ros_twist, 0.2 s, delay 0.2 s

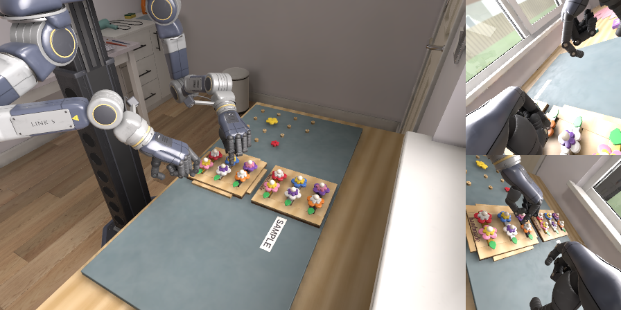R 390 -191 127, 0 0 -100, 82 57 0, 39, tips 15 9 115, 15 84 117, 6 43 74, -10 41 66, -22 39 60. L 451 -24 84, 18 -24 -95, -75 59 -29, 0, tips 21 -45 81, 17 -49 125, 6 -43 74, -10 -41 66, -23 -39 60. Base. Camera 798 -617 614, -40 69 -60, 88 48 -3

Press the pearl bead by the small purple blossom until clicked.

right_twist: {linear: {x: 0.002, y: -0.001, z: -0.001}, angular: {x: 0.00, y: 0.00, z: 0.00}}
right_gripper: {position: 0.040}
right_thumb: {thumb_x: 0.000, thumb_y: 0.000, thumb_z: 0.000}
right_index: {index_x: 0.000, index_y: 0.000, index_z: 0.000}
right_middle: {middle_x: 0.000, middle_y: 0.000, middle_z: 0.000}
right_ring: {ring_x: 0.000, ring_y: 0.000, ring_z: 0.000}
right_little: {little_x: 0.000, little_y: 0.000, little_z: 0.000}
left_twist: {linear: {x: -0.007, y: 0.000, z: -0.026}, angular: {x: 0.00, y: 0.00, z: 0.00}}
left_gripper: {position: 0.000}
left_thumb: {thumb_x: 0.000, thumb_y: 0.000, thumb_z: 0.000}
left_index: {index_x: 0.000, index_y: 0.000, index_z: 0.000}
left_middle: {middle_x: 0.000, middle_y: 0.000, middle_z: 0.000}
left_ring: {ring_x: 0.000, ring_y: 0.000, ring_z: 0.000}
left_little: {little_x: 0.000, little_y: 0.000, little_z: 0.000}
cmd_vel: {linear: {x: 0.000, y: 0.000}, angular: {z: 0.00}}
